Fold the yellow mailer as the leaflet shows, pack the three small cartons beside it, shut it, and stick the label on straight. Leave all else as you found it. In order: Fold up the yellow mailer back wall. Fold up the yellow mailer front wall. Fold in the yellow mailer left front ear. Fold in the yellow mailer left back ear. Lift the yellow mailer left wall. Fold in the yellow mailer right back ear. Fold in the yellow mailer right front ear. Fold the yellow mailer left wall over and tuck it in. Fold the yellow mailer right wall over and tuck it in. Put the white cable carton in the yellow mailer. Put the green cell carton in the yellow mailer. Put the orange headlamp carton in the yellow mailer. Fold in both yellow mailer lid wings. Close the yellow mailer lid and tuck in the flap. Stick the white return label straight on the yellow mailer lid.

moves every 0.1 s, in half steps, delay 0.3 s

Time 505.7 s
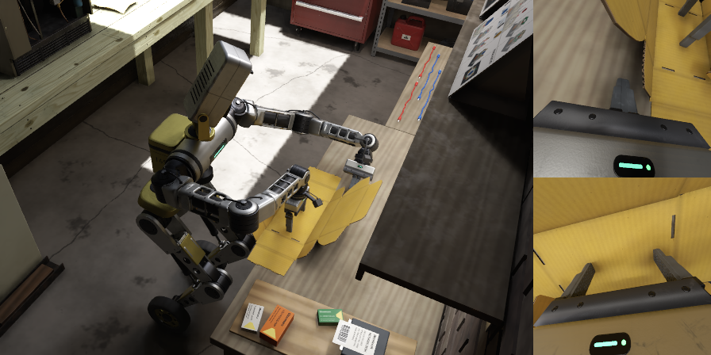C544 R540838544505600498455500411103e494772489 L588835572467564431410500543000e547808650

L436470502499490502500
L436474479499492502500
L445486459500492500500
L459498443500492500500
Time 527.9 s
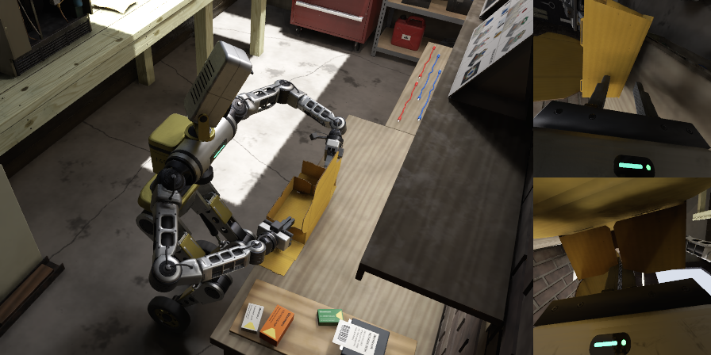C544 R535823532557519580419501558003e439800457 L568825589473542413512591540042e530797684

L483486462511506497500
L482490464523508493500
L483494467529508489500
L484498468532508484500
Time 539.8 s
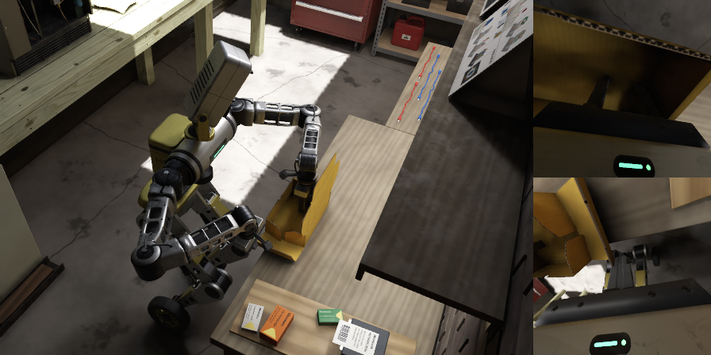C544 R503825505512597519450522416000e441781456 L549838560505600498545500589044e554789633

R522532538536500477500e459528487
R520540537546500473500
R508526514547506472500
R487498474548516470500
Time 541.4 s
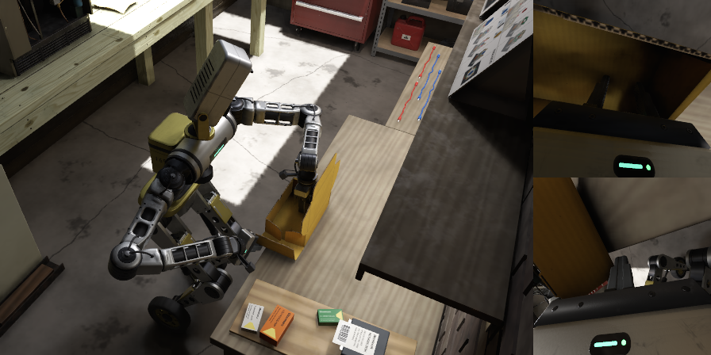C544 R508836515553564555456577453000e414788458 L549837560505600498545500589044e554789633

R541480496515488490513e537508496
R526498448514502492500
R521498413513512489530
R527488402520514486500
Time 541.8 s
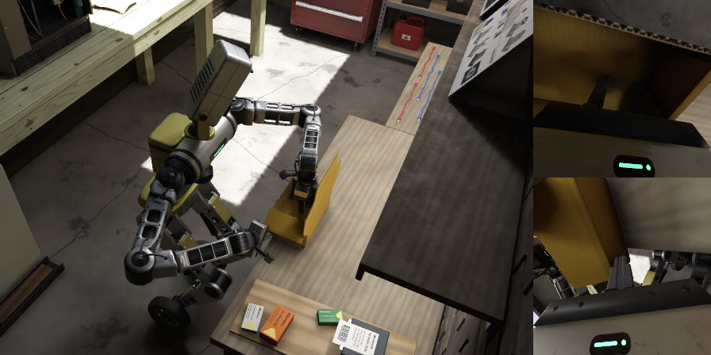C544 R517827520543557570470582451000e426791456 L549838560505600497545500590044e554789633

R527484426519510488500
R514492464
hold
hold
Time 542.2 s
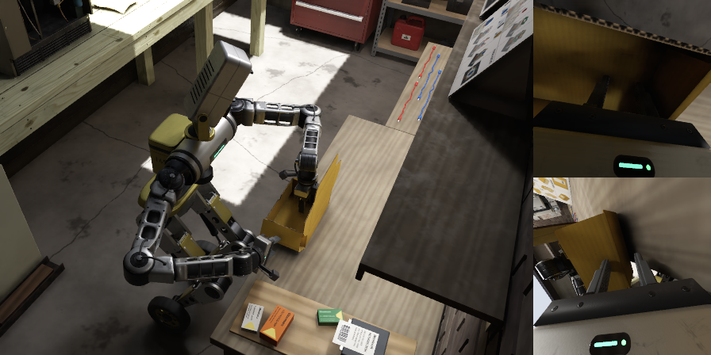C544 R522825501553544572474590465042e422792457 L549838560505600497545500590044e554789633

hold
hold
R512508512497500501500
R522510522
R523500528505500499500
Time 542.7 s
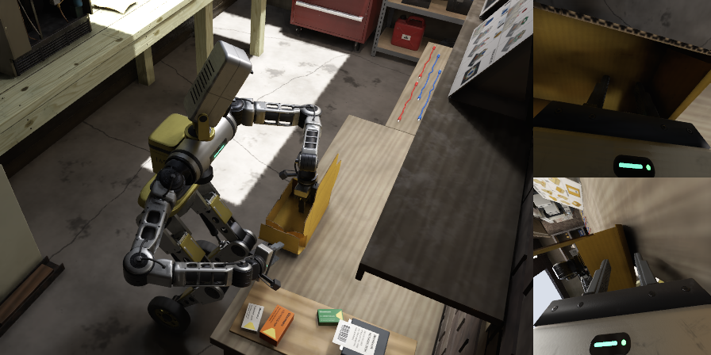C544 R523824499554542573475591467042e422792457 L549838560505600497545500590044e554789633

R520488530510500494500
R519484534509498493500
R518486536504496498500
R517488533496496502500
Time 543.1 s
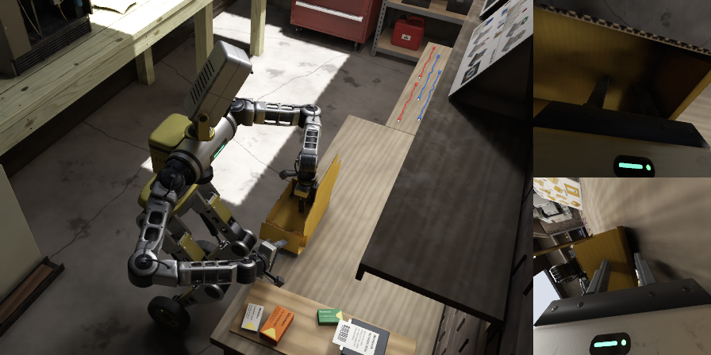C544 R526825503554541573475591467042e425793456 L549838560505600497545500590044e554789633

R517488533489494507500
R517492533480492514500e546474497
R517496531473492519500
R516498528468492516500
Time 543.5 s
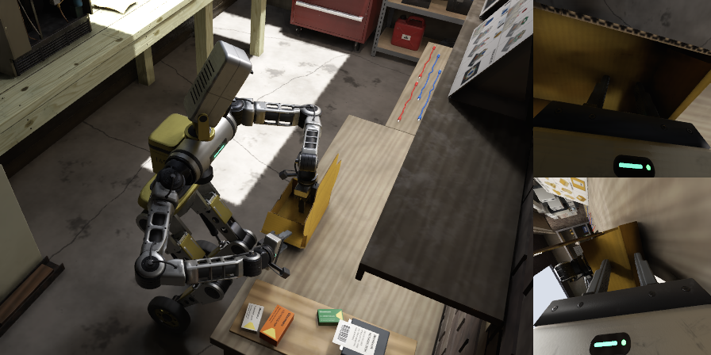C544 R531821512553540575477592467042e432794456 L549838560505600497545500590044e554789633

R515502525467490513500
R515504522468488511500
R514504520467488509500
R510508515464494507500
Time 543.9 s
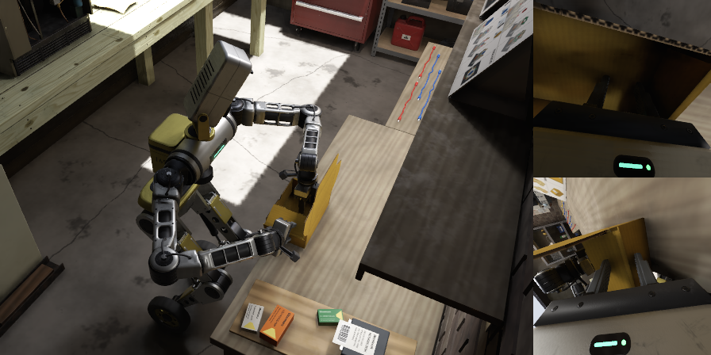C544 R534820518542561567470579447042e445787456 L549838560505600497545500590044e554789633

R507512509460502505500
R506514506460504502500
R504514505459506499500
R504516505459508499500
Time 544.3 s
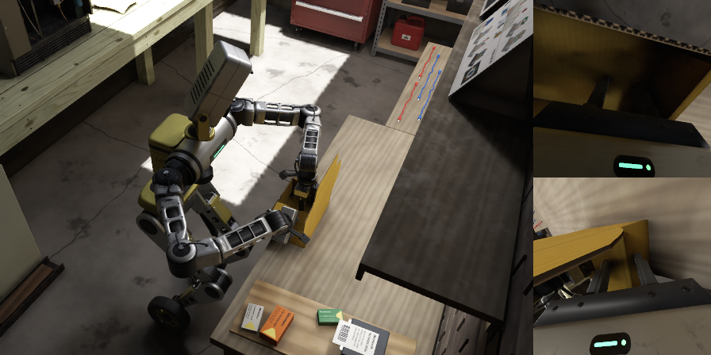C544 R536821522534578553470563428042e454782458 L549838560505600497545500590044e554789633

R502520504460508497500
R502522504461508496500e542466527
R501522503462510494497
R501526503464512490506
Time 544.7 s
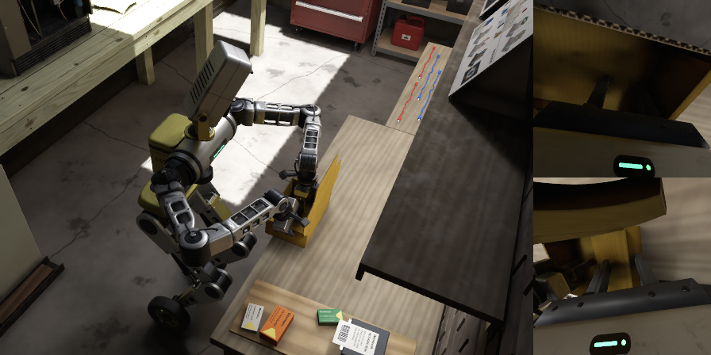C544 R536824523536591520465533412043e465772464 L549838560505600497545500590044e554789633

R501532503467510490510
R500544504474508494500
R501548503483506497500
R500532500491504499500
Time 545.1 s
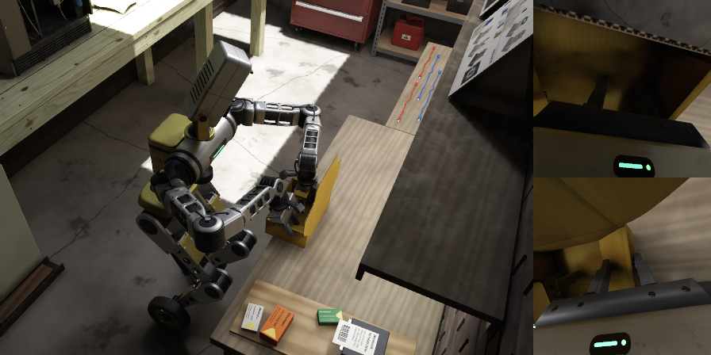C544 R537826522542590493459512409040e472767469 L549837560505600497545500590044e554789633

R499514497497502501473
R496502491
R494496490502498501490 L498518499
R494494490499500502490
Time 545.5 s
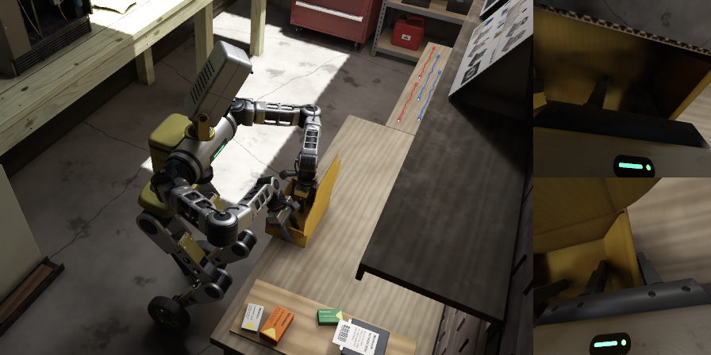C544 R537834523545586478455500410051e479768474 L549838560505600497545500589044e554789633

R493494484499500502490
R495496488497500501490
R498498492496502502490
R500498496496502502491
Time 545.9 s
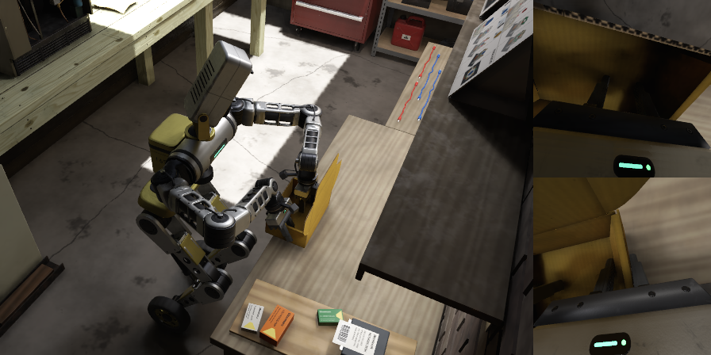C544 R535834521546586479455502411023e476768471 L549837560505600497545500589044e554789633

R501498498497500501492
R502498501497500501494
R503498502500500500495
R503498502500500500495
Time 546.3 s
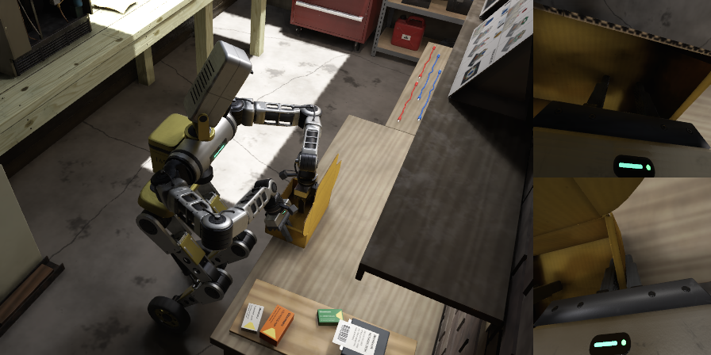C544 R535833520545587478455501411012e475768471 L549838560505600497545500589044e554789633

hold
R502500504
R502512504
R502524504
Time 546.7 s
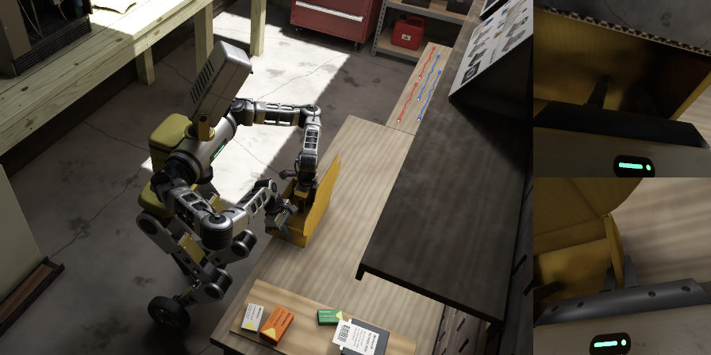C544 R535833519545587477455500411009e476768471 L549838560505600497545500589044e554789633

R502534504
R501540503
R501542503
R501540503502500501507 L500510500
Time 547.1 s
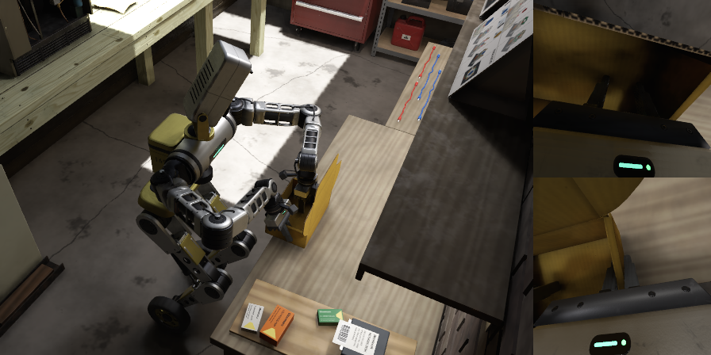C544 R535834519545586477455500411009e476768471 L549837560505600497545500589044e554789633

L499464495
R501538503 L497412489
R502514501 L498378492e500430488
R506500497 L500384500499496502500e495414497
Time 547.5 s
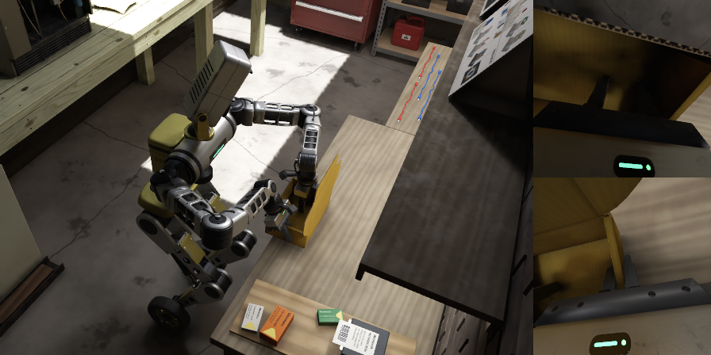C544 R535835520545586476455499411010e476769471 L549835560504600498545500589044e554788632

R525498473 L501420510494480510500e494442518
R545498447 L501458519487460518497
R553502441 L501480522482450522500
R554500439 L501486522481448524500
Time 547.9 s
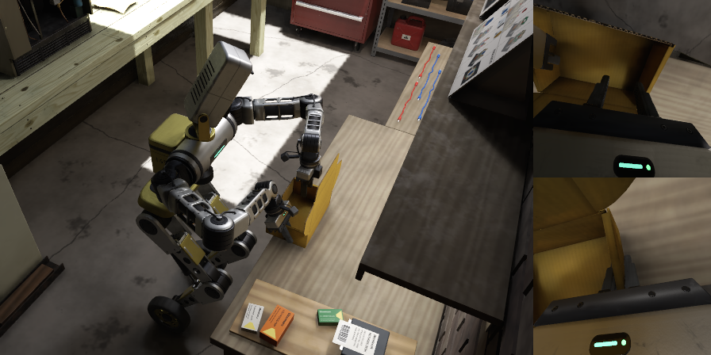C544 R537835517545586477455500411009e475769471 L548811560502600495539504592044e553773632

R553500438 L502490524483448525500
R553500438 L503492527484448523500
R554500439 L502492529484448523500
R552500443e507502504 L501492531483448525500
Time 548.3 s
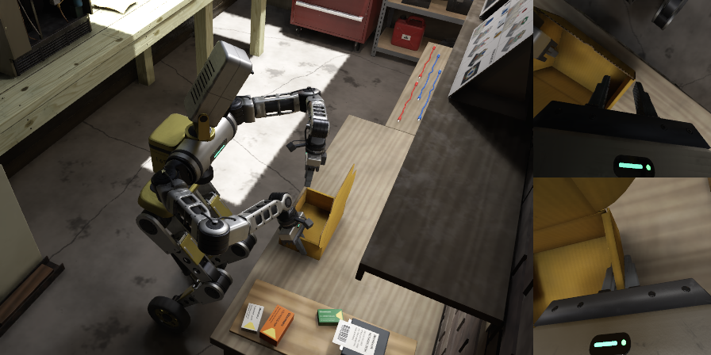C544 R549835503544587478455500411009e473771468 L548807565489597480498520598041e552776645

R536500458 L502494532481448524497
R520498477498500499513 L502494532482448522500
R510500494 L502492532482448522500
R503494502 L502494532483448525500
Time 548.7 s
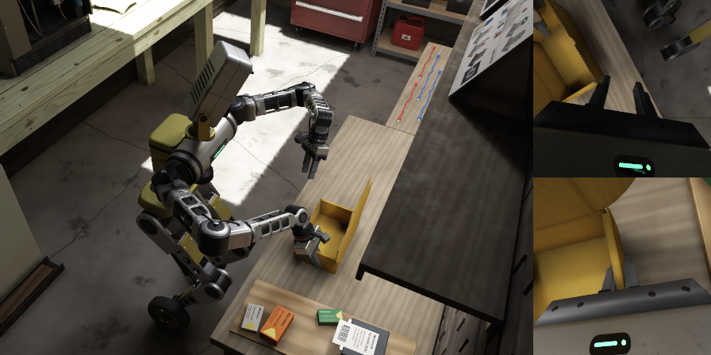C544 R559835491545587478455500411009e474772469 L549806572483591462456528585038e548780660

R492460509 L502494532483448525500
R481424512 L502494532481448524500
R474410513 L500492532481448524497
R472412512 L501492531484448523500
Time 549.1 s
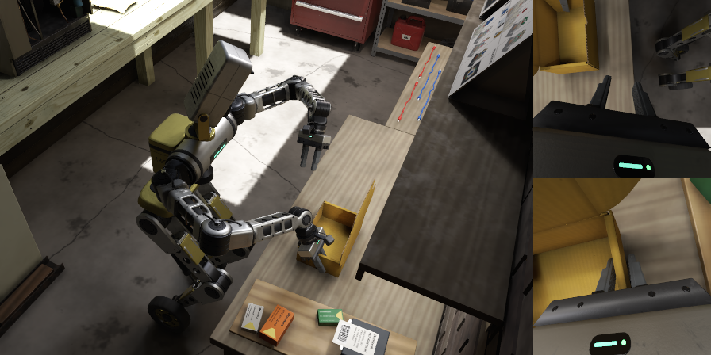C544 R560832491545587477455500411022e474770469 L550804579487582444421526556038e539783675

R471424511 L503494530484448523500
R461438507502500501513 L502494532482448522500
R429458495502500504500 L502494532481448524500
R398476484503498506525e417490468 L502494529484452523500
